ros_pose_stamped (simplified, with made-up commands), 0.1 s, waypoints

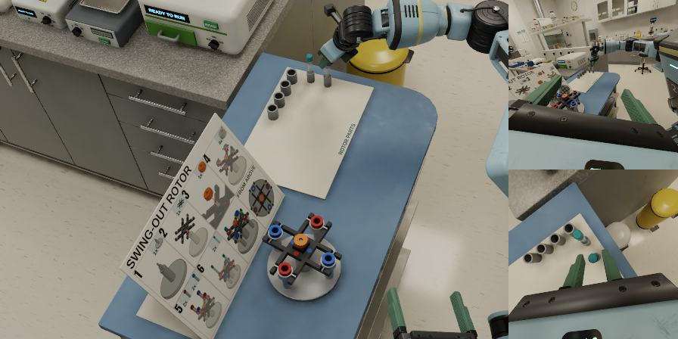R 510 -685 1007, 33 -36 -88, -75 -66 -1, 32. L 425 116 1226, 6 -100 -7, -93 -3 -37, 110. Base. Camera 616 591 2296, 7 -59 -81, -99 4 -11
right_pose: {position: {x: 0.5099, y: -0.6846, z: 1.0072}, orientation: {x: 0.882, y: -0.399, z: 0.230, w: 0.099}}
right_gripper: {position: 0.0322}
left_pose: {position: {x: 0.4250, y: 0.1156, z: 1.2263}, orientation: {x: 0.427, y: -0.594, z: 0.577, w: 0.364}}
left_gripper: {position: 0.1100}
base: {forward: 0.0000, left: 0.0000, turn_left: 0.000}

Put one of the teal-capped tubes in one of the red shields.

right_pose: {position: {x: 0.5100, y: -0.6844, z: 0.9996}, orientation: {x: 0.884, y: -0.393, z: 0.232, w: 0.099}}
left_pose: {position: {x: 0.4251, y: 0.1158, z: 1.2263}, orientation: {x: 0.427, y: -0.594, z: 0.577, w: 0.364}}
base: {forward: 0.0001, left: 0.0003, turn_left: -0.001}
